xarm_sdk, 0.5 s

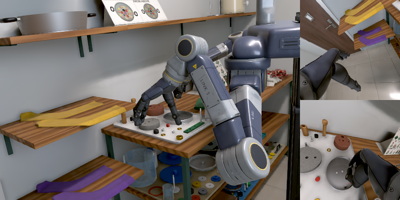R 480 -364 136, 14 9 -99, 59 -81 1, 0, tips 17 35 106, 19 54 108, 6 44 65, -10 42 57, -22 42 52. L 321 350 283, 0 0 -100, -100 0 0, 96, tips 15 12 123, 21 -106 124, 4 -106 125, -13 -107 122, -28 -104 102. Base. Camera 42 1071 567, 37 -89 -27, -93 -36 -9
right.set_servo_cartesian([480.3, -363.7, 136.2, 179.4, -9.8, 36.5])
right.set_gripper_position(0)
right.move_thumb(17.4, 35.4, 106.0)
right.move_index(18.8, 54.0, 108.0)
right.move_middle(6.4, 44.5, 64.7)
right.move_ring(-9.9, 42.5, 57.3)
right.move_little(-21.8, 41.6, 52.3)
left.set_servo_cartesian([321.5, 350.4, 283.0, 179.8, -0.2, -90.0])
left.set_gripper_position(850)
left.move_thumb(15.0, 12.0, 123.1)
left.move_index(21.1, -105.7, 124.2)
left.move_middle(4.0, -106.2, 125.3)
left.move_ring(-12.6, -106.9, 121.5)
left.move_little(-28.2, -104.4, 102.2)
base.move(0.0, 0.0, 0.0)

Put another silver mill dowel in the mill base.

right.set_servo_cartesian([445.5, -484.1, 196.4, 179.0, -10.2, 48.1])
right.move_thumb(18.4, 38.5, 104.1)
right.move_index(19.9, 50.3, 105.8)
right.move_middle(6.4, 44.6, 64.8)
right.move_ring(-10.0, 42.7, 57.2)
right.move_little(-21.5, 41.7, 52.2)
left.set_servo_cartesian([321.6, 350.3, 283.3, 179.8, -0.1, -90.0])
base.move(-0.1, 0.0, 0.0)
